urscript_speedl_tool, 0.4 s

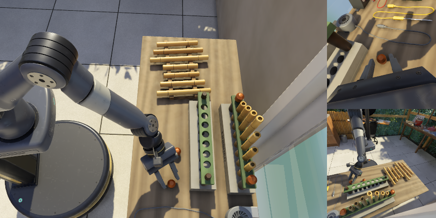R 46 873 169, 38 70 -60, -85 0 -53, 43. Base. Camera 903, 3 89 45, 100 -3 0

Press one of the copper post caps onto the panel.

speedl(in_tool([0.000, 0.001, 0.034, 0.00, 0.00, 0.00]), a=5)
rq_move(156)
set_base([0.000, 0.000, 0.000])
